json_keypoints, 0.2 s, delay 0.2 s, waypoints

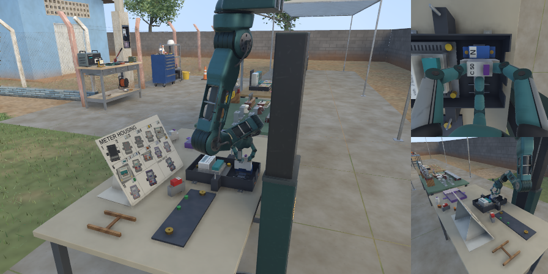R 82 -227 98, 0 -29 -96, -87 47 -14, 30, tips 0 -31 152, 28 16 152, -6 3 143. Base. Camera -189 959 646, 34 -88 -34, -93 -36 0
{"arm": {"points": [82.0, -192.5, 212.8, 104.3, -238.7, 101.5, 60.4, -215.2, 94.3], "thumb": [0.0, -31.4, 151.8], "index": [28.0, 16.2, 152.0], "middle": [-5.7, 3.3, 142.8]}, "base": [0.0, 0.0, 0.000]}

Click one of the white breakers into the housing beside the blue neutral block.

{"arm": {"points": [81.6, -191.9, 176.9, 98.0, -234.5, 64.6, 66.9, -218.2, 59.5], "thumb": [0.0, -11.2, 143.8], "index": [3.8, 1.1, 140.9], "middle": [-5.7, 3.3, 143.7]}, "base": [-0.4, 0.0, -0.001]}
